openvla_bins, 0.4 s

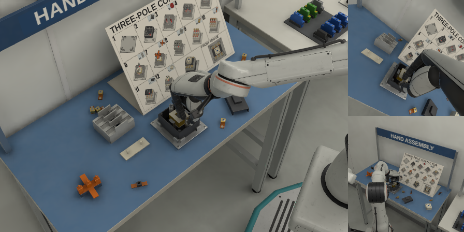R 38 3 1309, 1 62 79, -67 -58 46, 1, tips 21 50 177, 22 81 179, 9 63 100, -14 58 89, -30 57 80. Base. Camera 1115, 0 -62 -79

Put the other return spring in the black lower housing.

128 128 128 128 128 128 10 128 125 128 128 131 128 128 128 128 128 128 128 128 128 128 128 128 128
